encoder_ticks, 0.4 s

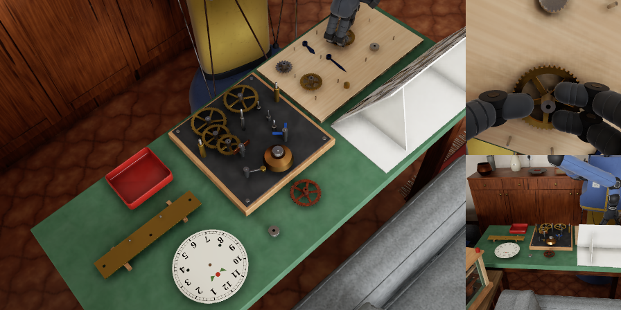R joints 116 5 -109 125 -62 12 -98, 490 129 846, -1 0 -100, 60 -80 0, 18, tips 0 -21 158, 15 20 160, -15 20 160. Torso joints 551. Camera 1396 -490 1929, -52 13 -84, 39 91 -10
3364,2104,811,3469,1340,2187,931,18,0,-21,158,15,20,160,-15,20,160,551

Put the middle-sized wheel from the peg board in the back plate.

3364,2104,811,3469,1340,2187,931,7,0,-15,158,15,15,160,-15,15,160,551
